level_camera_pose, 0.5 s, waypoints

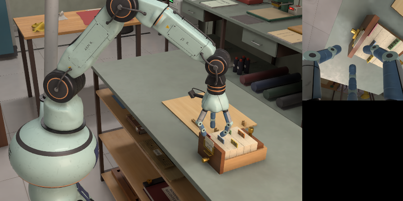R 219 735 1182, 2 100 0, 90 -2 43, 54, tips 0 -36 147, 29 17 147, -30 17 147. Base. Camera 898, 0 47 89, 100 0 0
R555684545502600500590498543054t500500500i500500500m500500500 B500500500

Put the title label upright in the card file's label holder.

R557672521502600500590499543070t500493500i508504500m492504500
